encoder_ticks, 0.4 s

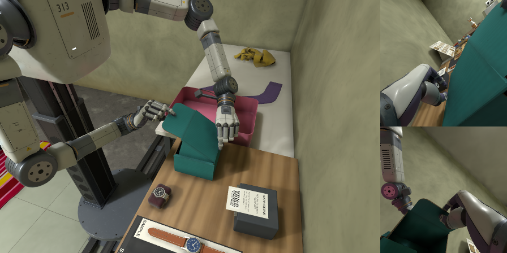R joints 2 14 -74 93 -119 -82 108, 377 23 977, 100 0 -8, 8 0 100, 0, tips 15 43 123, 16 54 125, 6 44 66, -10 40 58, -21 40 53. L joints 75 32 -118 78 22 25 49, 556 14 900, 12 -49 -87, -21 84 -50, 5, tips 9 -32 124, 16 -61 125, 6 -43 75, -10 -40 66, -21 -39 60. Torso joints 799. Base. Camera 613 -511 1443, -23 71 -66, 95 31 1
2068,2210,1202,3107,692,1114,3273,0,15,43,123,16,54,125,6,44,66,-10,40,58,-21,40,53,2900,2407,704,2938,2297,2332,2601,5,9,-32,124,16,-61,125,6,-43,75,-10,-40,66,-21,-39,60,799,0,0,2048

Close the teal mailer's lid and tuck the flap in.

2125,2178,1205,2973,644,1048,3361,1,18,59,116,21,33,115,7,45,63,-11,42,57,-21,41,52,2900,2406,703,2939,2298,2332,2604,5,20,-32,125,15,-61,126,6,-43,75,-10,-40,66,-21,-39,60,798,0,0,2048
